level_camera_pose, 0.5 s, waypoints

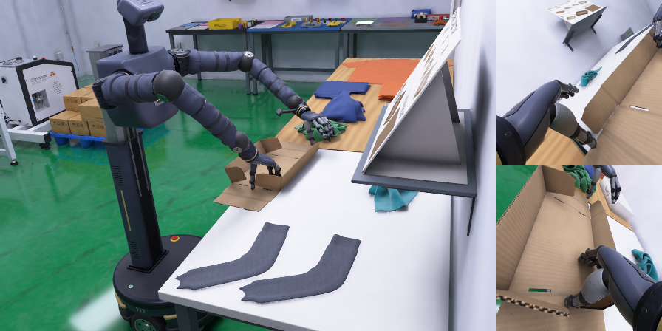R -3 759 1472, 1 100 -1, 77 0 64, 83, tips 15 -1 125, 22 95 126, 4 99 124, -13 97 121, -27 96 107. L 239 709 1726, 26 83 -50, -38 56 74, 96, tips 15 12 123, 21 -106 124, 4 -106 125, -12 -107 121, -28 -105 102. Base. Camera 1575, -3 42 91, 100 8 0
R499690618501600499577500564083t500500500i500500500m500500500r500500500l500500500 L560677682526583450462556574096t500500500i500500500m500500500r500500500l500500500 B500500500

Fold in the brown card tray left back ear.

R498693618497600498577503564083t500499500i500501500m501497501l500501499 L572678671526583451462556574096t500501500i500501500
